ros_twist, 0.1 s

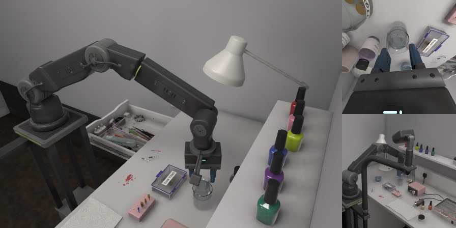R 576 80 123, -2 4 -100, -88 -47 0, 46. Camera 808 -392 670, -48 69 -54, 84 54 -5

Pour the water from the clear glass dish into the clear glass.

twist: {linear: {x: -0.012, y: 0.016, z: -0.050}, angular: {x: -1.22, y: -0.62, z: -0.01}}
gripper: {position: 0.040}
